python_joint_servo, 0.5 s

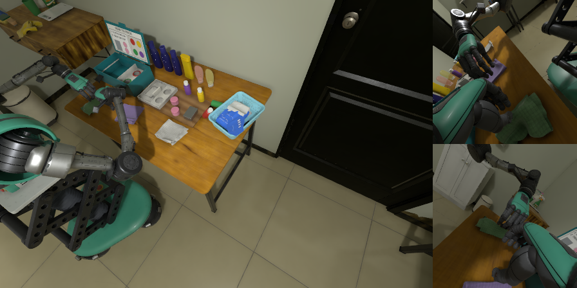R joints 40 33 -41 111 79 -61 -41, 441 24 792, 4 34 -94, 8 94 34, 55, tips 15 11 124, 21 82 125, 4 82 125, -12 82 122, -27 85 109. L joints 34 52 -26 111 90 -80 -56, 435 173 776, -1 -4 -100, -1 100 -4, 8, tips 15 -36 123, 21 -58 125, 4 -60 125, -13 -61 121, -28 -63 109. Torso joints 171. Base. Camera 120 -858 1528, 42 30 -86, 48 -87 -7
right.servo_j([0.693, 0.579, -0.714, 1.938, 1.382, -1.064, -0.722])
right.gripper.move(0.055)
right.move_thumb(0.015, 0.011, 0.124)
right.move_index(0.021, 0.082, 0.125)
right.move_middle(0.004, 0.082, 0.125)
right.move_ring(-0.012, 0.082, 0.122)
right.move_little(-0.027, 0.085, 0.109)
left.servo_j([0.595, 0.911, -0.461, 1.942, 1.566, -1.388, -0.969])
left.gripper.move(0.008)
left.move_thumb(0.015, -0.036, 0.123)
left.move_index(0.021, -0.058, 0.125)
left.move_middle(0.004, -0.060, 0.125)
left.move_ring(-0.013, -0.061, 0.121)
left.move_little(-0.028, -0.063, 0.109)
torso.move(0.171)
base.move(0.000, 0.000, 0.000)

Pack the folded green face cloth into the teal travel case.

right.gripper.move(0.056)
right.move_index(0.021, 0.081, 0.125)
right.move_little(-0.027, 0.084, 0.109)
left.servo_j([0.586, 0.904, -0.503, 1.919, 1.499, -1.372, -0.984])
left.gripper.move(0.012)
left.move_thumb(0.015, -0.033, 0.125)
left.move_index(0.021, -0.060, 0.125)
left.move_ring(-0.012, -0.062, 0.121)
left.move_little(-0.027, -0.063, 0.109)
